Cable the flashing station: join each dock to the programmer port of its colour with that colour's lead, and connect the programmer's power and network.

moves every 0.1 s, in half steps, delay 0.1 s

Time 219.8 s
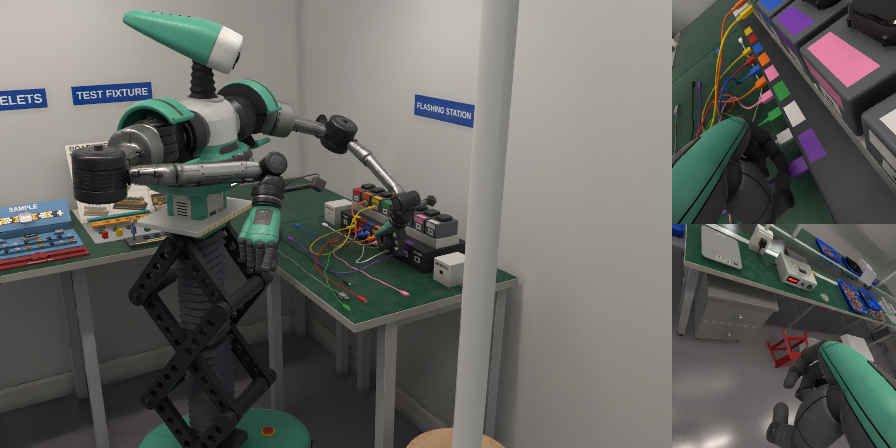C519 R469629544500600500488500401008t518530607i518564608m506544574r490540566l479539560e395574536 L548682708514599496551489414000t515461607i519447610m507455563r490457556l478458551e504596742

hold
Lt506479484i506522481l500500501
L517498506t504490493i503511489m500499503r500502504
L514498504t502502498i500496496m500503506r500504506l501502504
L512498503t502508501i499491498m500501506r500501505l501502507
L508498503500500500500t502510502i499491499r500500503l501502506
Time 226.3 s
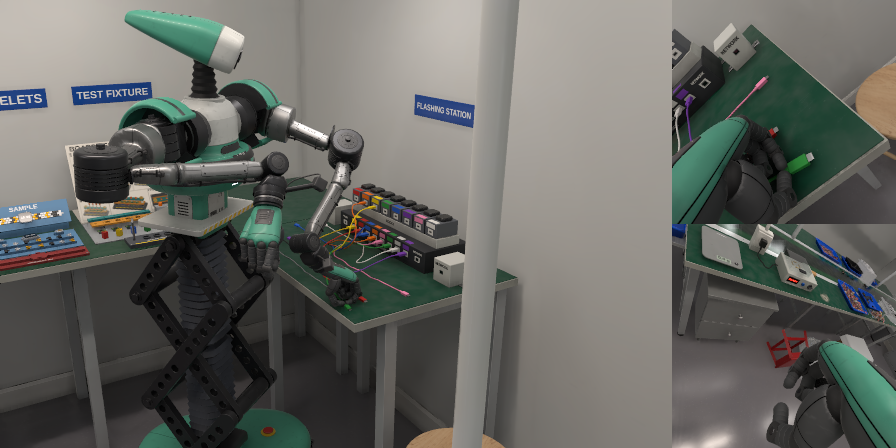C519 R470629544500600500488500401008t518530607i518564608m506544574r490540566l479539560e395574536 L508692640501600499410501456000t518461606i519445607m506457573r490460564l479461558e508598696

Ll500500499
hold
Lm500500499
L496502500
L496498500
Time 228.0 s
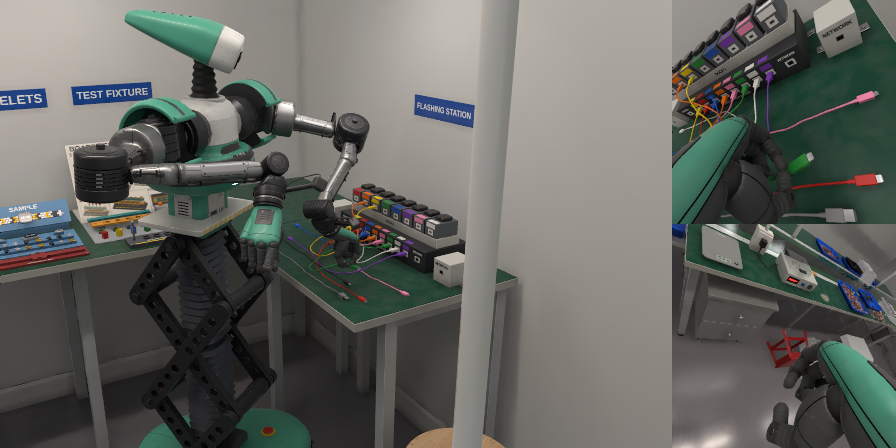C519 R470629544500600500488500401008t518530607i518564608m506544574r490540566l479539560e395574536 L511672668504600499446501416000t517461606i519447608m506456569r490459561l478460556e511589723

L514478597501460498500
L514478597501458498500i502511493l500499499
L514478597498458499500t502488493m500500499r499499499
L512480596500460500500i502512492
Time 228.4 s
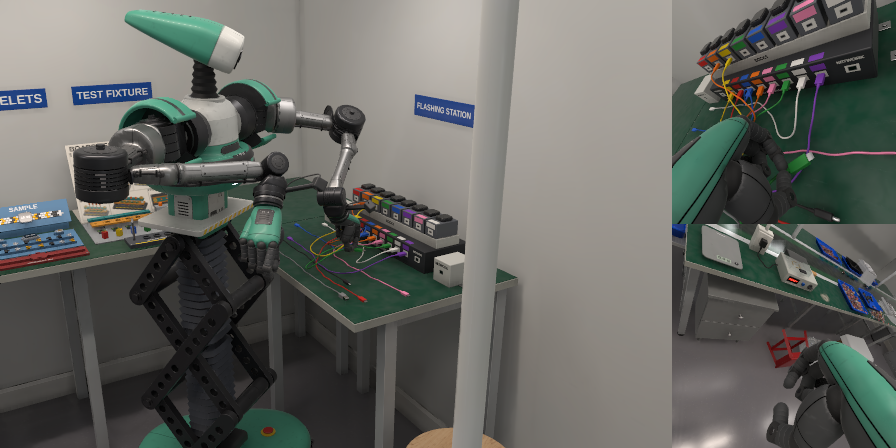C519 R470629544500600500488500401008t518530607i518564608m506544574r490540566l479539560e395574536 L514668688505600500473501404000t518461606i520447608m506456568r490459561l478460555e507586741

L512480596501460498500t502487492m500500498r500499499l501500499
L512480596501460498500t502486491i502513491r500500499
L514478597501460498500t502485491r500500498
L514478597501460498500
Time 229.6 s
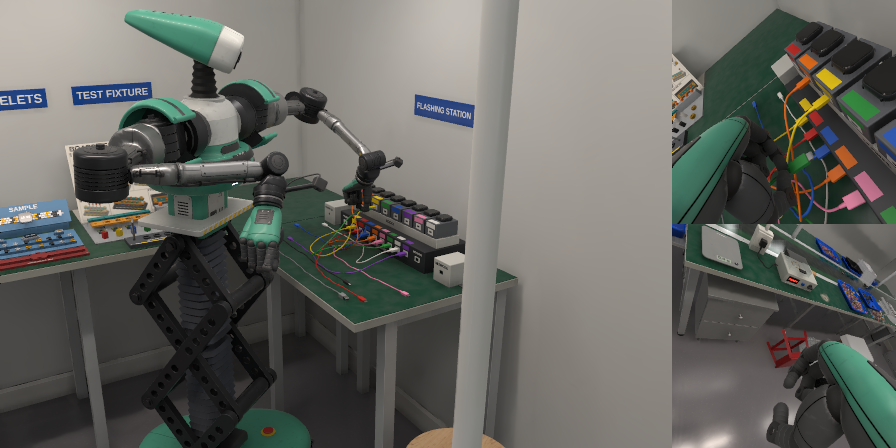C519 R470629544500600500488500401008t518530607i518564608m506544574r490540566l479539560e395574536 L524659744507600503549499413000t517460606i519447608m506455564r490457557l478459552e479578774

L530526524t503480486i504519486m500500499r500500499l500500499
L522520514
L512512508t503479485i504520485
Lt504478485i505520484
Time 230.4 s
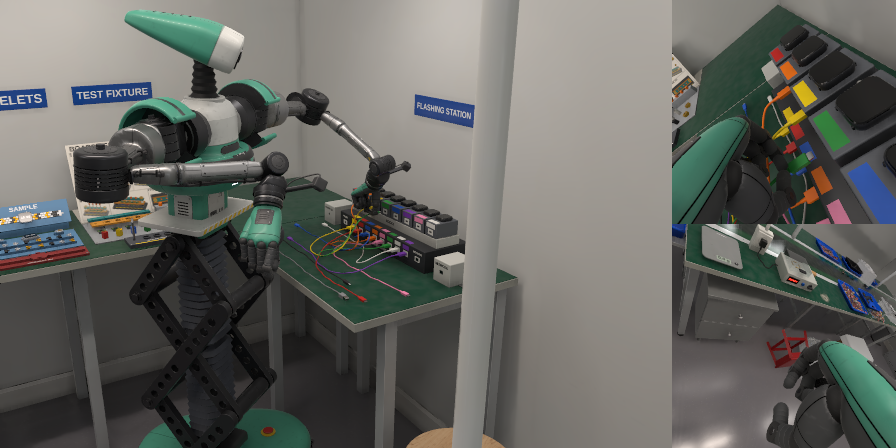C519 R470629544500600500488500401008t518530607i518564608m506544574r490540566l479539560e395574536 L530664749507600503551499414000t517460606i519447608m506455563r490458556l478459551e481579773

hold
L503500499500500500500
L506500502499504502500
L511500505500504504500
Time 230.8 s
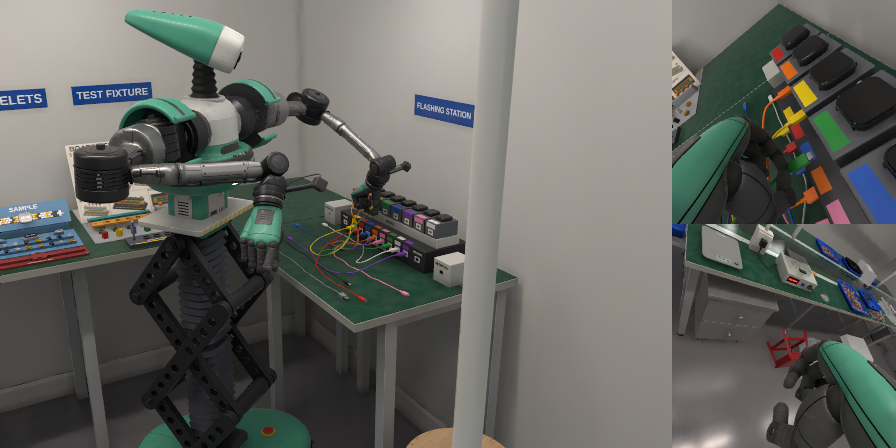C519 R470629544500600500488500401008t518530607i518564608m506544574r490540566l479539560e395574536 L530664749507600503551499414000t517460606i519447608m506455563r490458556l478459551e481579773

L515498507500504504500
L515498507
L512500508500502500500
L510500507
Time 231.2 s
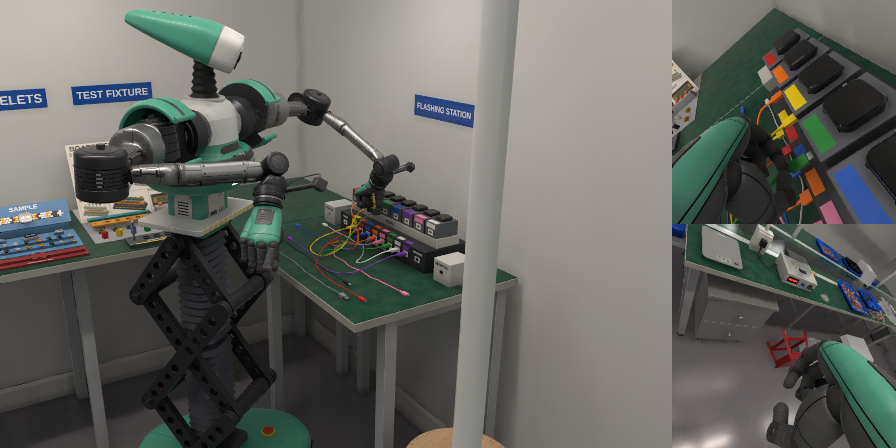C519 R470629544500600500488500401008t518530607i518564608m506544574r490540566l479539560e395574536 L533664750505600502549500413000t517460606i519447608m506455563r490458556l478459551e483579772

L510500507
L511498505
L513498506t504477483i505522482m500500499
L515500507
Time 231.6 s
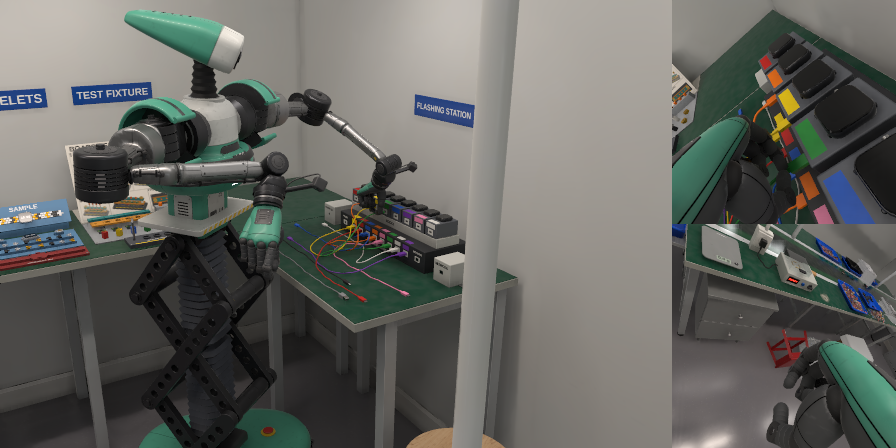C519 R470629544500600500488500401008t518530607i518564608m506544574r490540566l479539560e395574536 L534664751504600502549500413000t517460606i519447608m506455563r490458556l478459551e483580771

L515500507
L515500507
hold
hold
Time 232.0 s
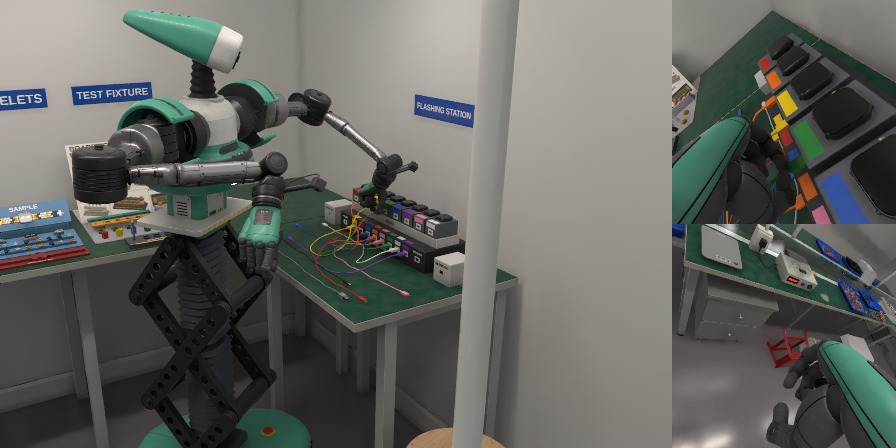C519 R469629544500600500488500401008t518530607i518564608m506544574r490540566l479539560e395574536 L535663751505600503549500413000t517460606i519446609m506455562r490458556l478459551e484580771

hold
hold
Lt504479485i505520484m500500501
Lt502490493i502509492m500501505r500501504l501500501
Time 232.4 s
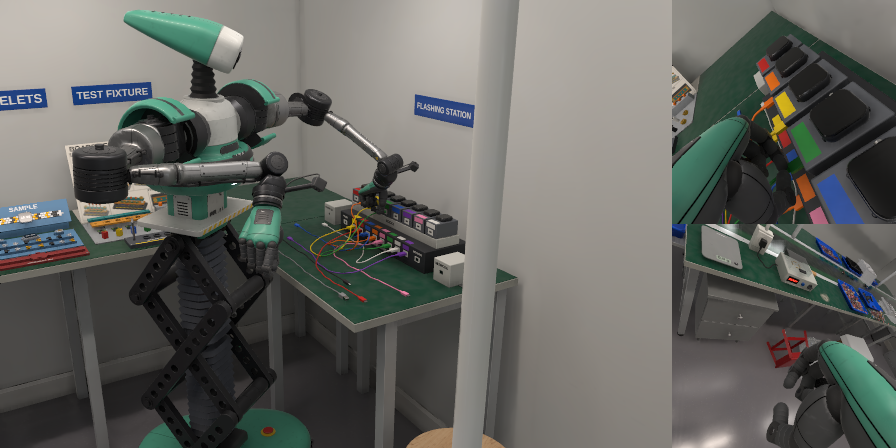C519 R469629544500600500488500401008t518530607i518564608m506544574r490540566l479539560e395574536 L535663751505600503549500413000t517460606i519446609m506455563r490458556l478459551e484580771

L508500503t501504499i500496498m500501506l501502506
Lt501509500i499491499m500500506r500502508l501502507
Lt501511501i498490500m500500506
L503500502t500508501i498492500m500500502r500501505l500500504
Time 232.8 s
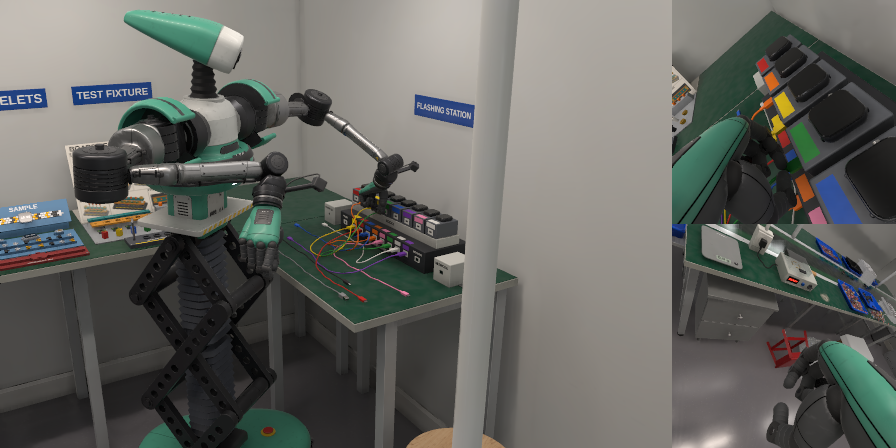C519 R470629544500600500488500401008t518530607i518564608m506544574r490540566l479539560e395574536 L536664751505600503549500413002t518465606i519440607m506456569r490460563l479461557e484580771

Lt500502500i499497500m500500502l500500502
Li500501500m500500502
Lt500499500
L498500499m500500502
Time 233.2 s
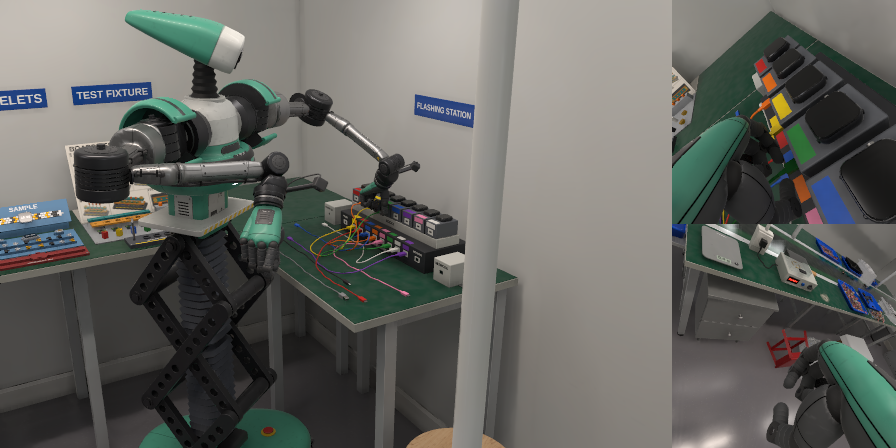C519 R470629544500600500488500401008t518530607i518564608m506544574r490540566l479539560e395574536 L536664752505600503549500413008t518469606i518436607m506456573r490460566l479461560e484580771

L497500498
hold
L497498498
L497494498
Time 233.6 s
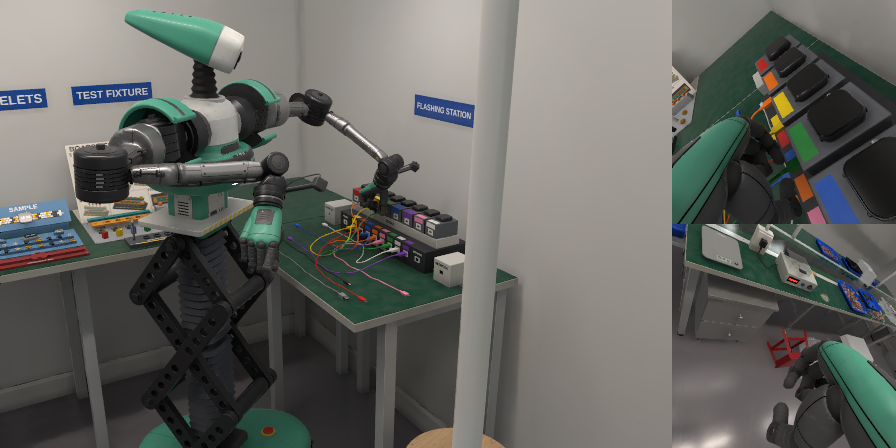C519 R470629544500600500488500401008t518530607i518564608m506544574r490540566l479539560e395574536 L536664751505600502549500413008t518469606i518437607m506456574r490460566l479461560e484580771

L492488495500502500500
L485482493500506500500
L474476481500512500500
L460474470499518502500
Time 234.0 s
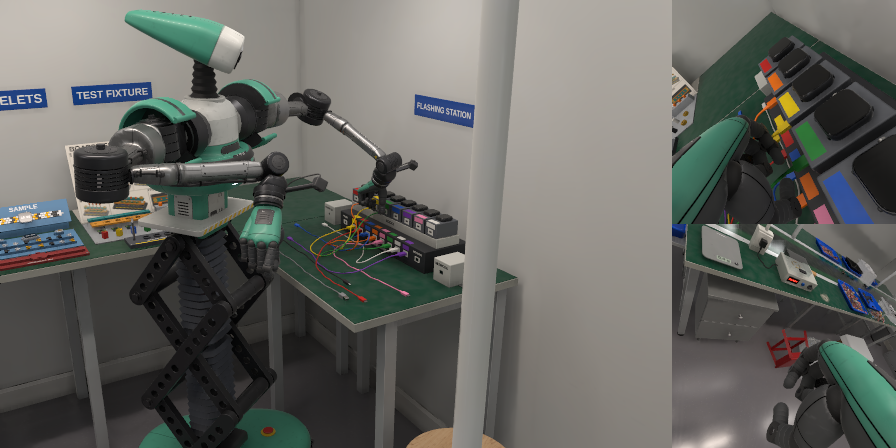C519 R470629544500600500488500401008t518530607i518564608m506544574r490540566l479539560e395574536 L532660750505600502545500411008t518469606i518437607m506456574r490460566l479461560e481579773

L452478452499526502500
L450486437501532503500
L456498421502538501500
L463510410502540501500e537504476
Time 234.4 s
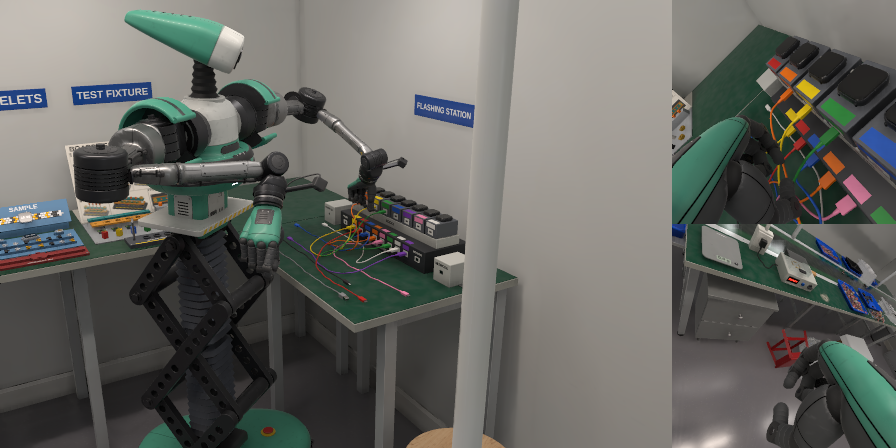C519 R470629544500600500488500401008t518530607i518564608m506544574r490540566l479539560e395574536 L524657740504600502528500404008t518469606i518437607m506456574r490460566l479461560e480579774

L470518402499540502500e553502463
L476520401499540502500e560508451
L476522401501540503500
L476524401501540503500
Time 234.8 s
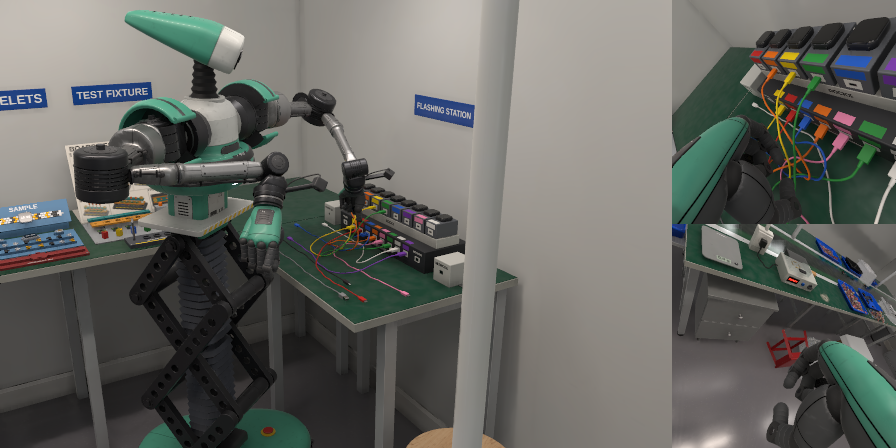C519 R470629544500600500488500401008t518530607i518564608m506544574r490540566l479539560e395574536 L518661720504600501500501400008t518469606i518437607m506456574r490460566l479461560e491581764

L477524399499540502500
L477524399499540502500
L476522401499540502500
L476524401499540502500
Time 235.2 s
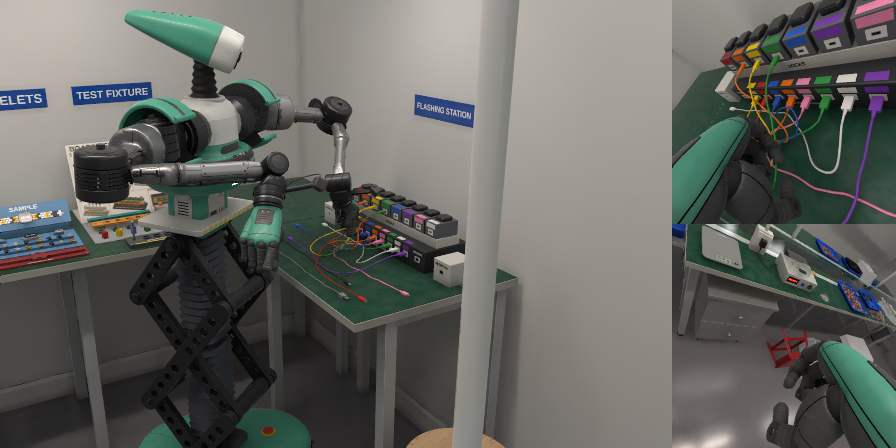C519 R470629544500600500488500401008t518530607i518564608m506544574r490540566l479539560e395574536 L512666697503600501469502405008t518469606i518437607m506456574r490460566l479461560e503586749

L476524401499540502500e541520410
L476524401499540502500
L477522402499540502500
L477524402499540502500
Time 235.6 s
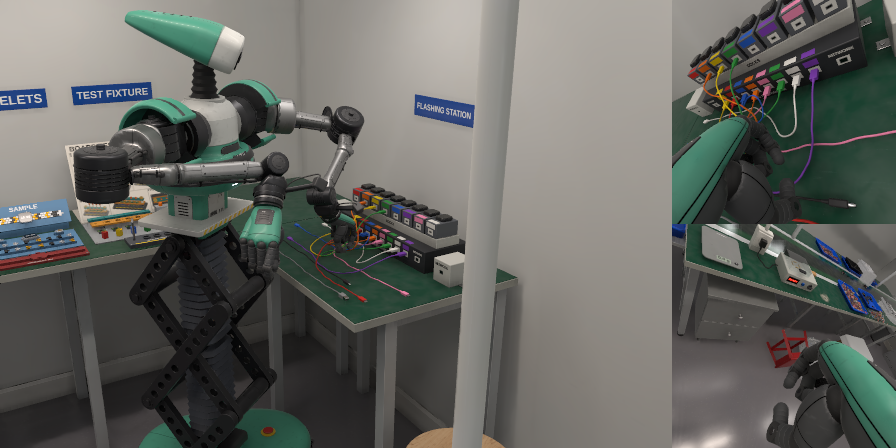C519 R470629544500600500488500401008t518530607i518564608m506544574r490540566l479539560e395574536 L507671679502600500446501416008t518469606i518437607m506456574r490460566l479461560e510590730

L480528413499540502500
L483536427499540502500
L488540449499538502500
L492542469497534501500
